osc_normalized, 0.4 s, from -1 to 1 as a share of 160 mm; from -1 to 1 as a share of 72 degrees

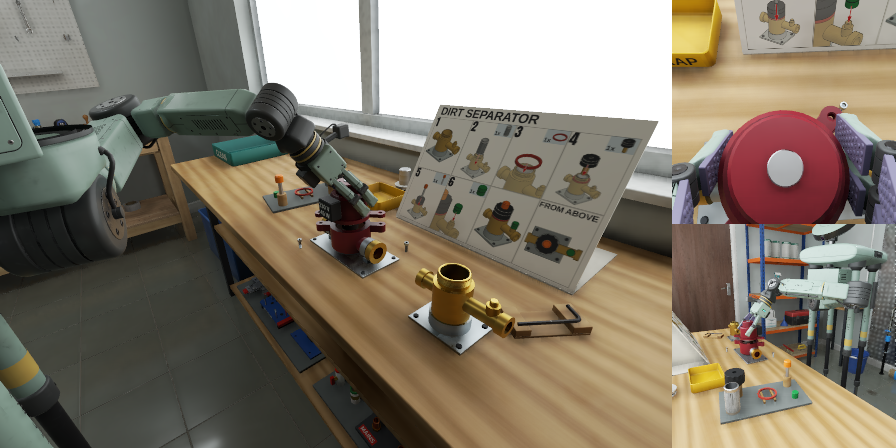R 680 -93 122, 58 -19 -79, -30 -95 1, 74. Base. Camera 178 -501 390, 65 61 -45, 65 -75 -7

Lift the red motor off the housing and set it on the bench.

[-0.001, -0.001, 0.069, 0.000, 0.000, 0.000, -0.08, 0.000, 0.000, 0.000]
